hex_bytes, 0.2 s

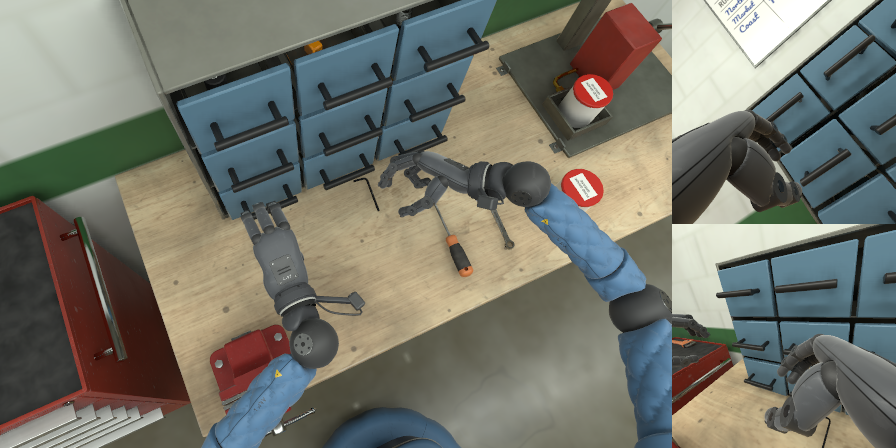R 128 820 370, -66 69 -28, -51 -15 85, 44, tips 17 16 124, 26 77 124, 6 77 124, -13 40 66. L -90 795 302, -32 64 70, 27 77 -58, 40, tips 17 -19 123, 26 -75 124, 6 -75 124, -15 -75 121. Camera 1111, 2 93 36, 100 -2 0

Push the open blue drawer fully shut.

done
